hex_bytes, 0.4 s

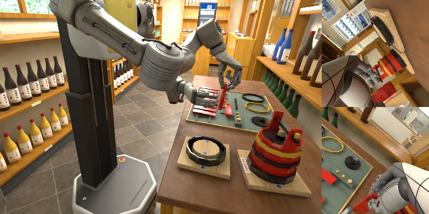R 283 249 752, -6 100 -1, 97 5 -22, 5, tips 17 40 134, 26 61 135, 6 61 135, -11 47 60. L 248 317 758, 97 1 -25, 25 0 97, 41, tips 14 -22 134, 26 -79 135, 7 -79 135, -11 -44 71. Base. Camera 1267, 2 43 90, 100 -4 0

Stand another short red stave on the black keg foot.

57A85D8577E27CC30AFFF80080B7F480080080080080080080080080088295366781EC398059A4800800800800800800800800800800800800800800800
